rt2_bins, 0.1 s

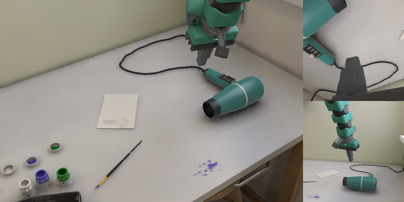R 623 308 147, 28 24 -93, -56 83 5, 0. Camera -164 207 633, 75 23 -62, 27 -96 -4

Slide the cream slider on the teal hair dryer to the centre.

0 140 117 122 126 127 134 255
